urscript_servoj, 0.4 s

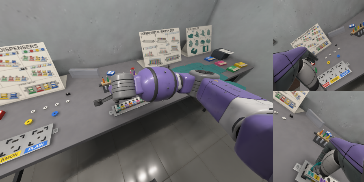R joints 98 39 -75 127 34 -93 79, 496 -69 73, 6 2 -100, 100 -1 6, 0, tips 15 35 124, 16 56 126, 7 45 63, -10 43 55. L joints 123 93 -46 125 96 -95 33, 379 358 322, 0 0 -100, -100 0 0, 96, tips 15 12 123, 21 -106 124, 4 -106 125, -13 -107 122. Torso joints 337. Base. Head -25 45. Camera 185 -35 440, 64 -31 -70, -43 -90 0
servoj([1.7029, 0.6775, -1.3076, 2.2095, 0.5865, -1.6310, 1.3864]) # right
rq_move(254) # right
set_thumb([0.015, 0.035, 0.124]) # right
set_index([0.016, 0.056, 0.126]) # right
set_middle([0.007, 0.045, 0.063]) # right
set_ring([-0.010, 0.043, 0.055]) # right
servoj([2.1414, 1.6231, -0.8020, 2.1821, 1.6691, -1.6547, 0.5759]) # left
rq_move(0) # left
set_thumb([0.015, 0.012, 0.123]) # left
set_index([0.021, -0.106, 0.124]) # left
set_middle([0.004, -0.106, 0.125]) # left
set_ring([-0.013, -0.107, 0.122]) # left
set_torso([0.337])
set_base([0.000, 0.000, 0.0000])
set_head([-0.4446, 0.7779])

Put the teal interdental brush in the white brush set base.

servoj([1.6682, 0.6799, -1.3276, 2.1966, 0.5410, -1.6019, 1.3905]) # right
rq_move(255) # right
set_thumb([0.017, 0.049, 0.119]) # right
set_index([0.018, 0.042, 0.120]) # right
set_base([0.000, 0.000, -0.0001])
set_head([-0.4431, 0.7775])
